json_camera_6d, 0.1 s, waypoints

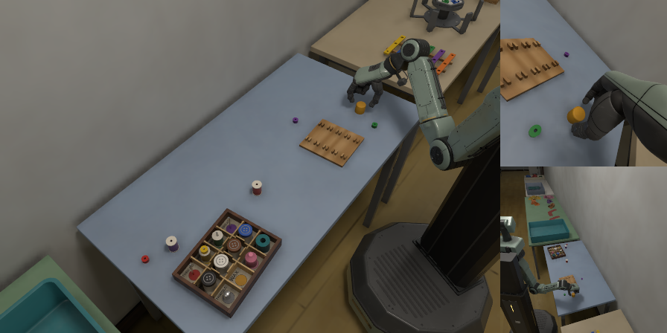R 412 -242 1447, 4 64 77, -93 -27 27, 32, tips 19 21 148, 19 92 150, 8 52 89, -13 48 80. Base. Camera 1025, -4 -64 -77
{"arm": {"position": [0.412, -0.242, 1.447], "rotation": [-0.377, 0.721, -0.581, -0.925, -0.266, 0.270], "gripper": 0.032, "thumb": [0.019, 0.021, 0.148], "index": [0.019, 0.092, 0.150], "middle": [0.008, 0.052, 0.089], "ring": [-0.013, 0.048, 0.080]}, "base": [0.000, 0.000, 0.000]}

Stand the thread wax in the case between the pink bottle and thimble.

{"arm": {"position": [0.413, -0.237, 1.453], "rotation": [-0.374, 0.723, -0.581, -0.927, -0.266, 0.265], "gripper": 0.024, "thumb": [0.020, 0.026, 0.148], "index": [0.019, 0.086, 0.150], "middle": [0.007, 0.053, 0.089], "ring": [-0.013, 0.048, 0.080]}, "base": [0.000, 0.000, 0.001]}
